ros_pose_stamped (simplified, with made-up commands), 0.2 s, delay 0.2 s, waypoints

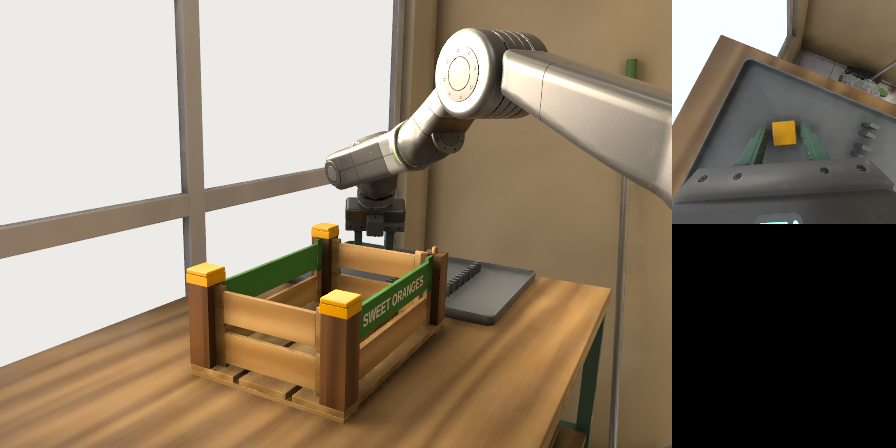R 910 -8 23, 38 -17 -91, -41 -91 0, 46. Base. Camera -106 479 331, 91 -36 -22, -37 -93 2
pose: {position: {x: 0.9096, y: -0.0085, z: 0.0227}, orientation: {x: 0.956, y: -0.202, z: 0.210, w: 0.046}}
gripper: {position: 0.0464}
base: {forward: 0.0000, left: 0.0000, turn_left: 0.000}

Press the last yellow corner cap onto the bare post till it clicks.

pose: {position: {x: 0.9100, y: -0.0086, z: 0.0228}, orientation: {x: 0.957, y: -0.195, z: 0.210, w: 0.045}}
gripper: {position: 0.0064}
base: {forward: -0.0001, left: 0.0002, turn_left: 0.000}
